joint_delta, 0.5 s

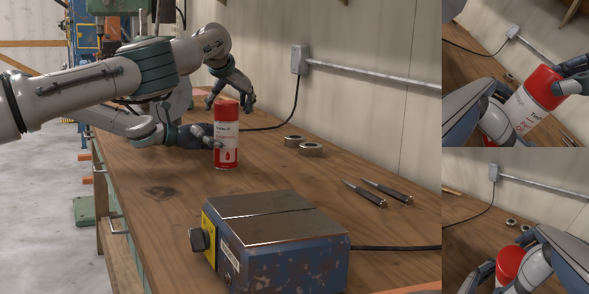R joints 104 14 80 56 72 59 -130, 736 41 1046, 5 46 -89, 99 -15 -2, 89, tips 18 -6 122, 22 98 121, 4 98 123, -13 94 120, -27 92 103. L joints 79 39 81 85 -26 31 2, 736 44 953, 51 -83 -21, -85 -52 1, 90, tips 16 7 122, 21 -98 121, 4 -98 123, -13 -99 121, -27 -93 103. Torso joints 775. Camera -51 -987 1285, 58 77 -26, 80 -60 1

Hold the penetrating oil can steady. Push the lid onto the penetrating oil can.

R560542508541520556470504t497495500i500507498m500508499r500512499l499509496 L535631478648511516479503t499504501i500494498m500493500r500494499l499491496
